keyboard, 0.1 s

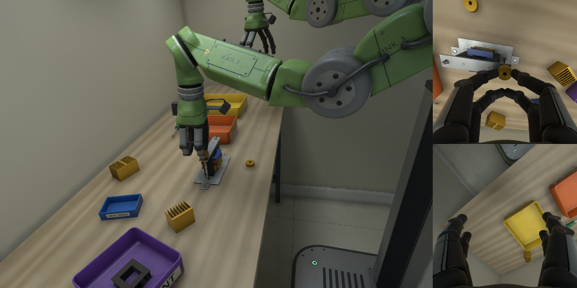R 139 206 1061, 0 100 0, -78 0 -63, 126, tips 18 -74 147, 18 74 147, -18 74 147, -18 -74 147. L -90 339 580, -7 100 2, -15 0 -99, 18, tips 19 17 146, 18 -18 146, -18 -5 142, -18 6 142. Base. Camera 435, -5 49 87, 99 11 0

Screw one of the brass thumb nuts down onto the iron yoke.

L> d2 w4 e12 x15
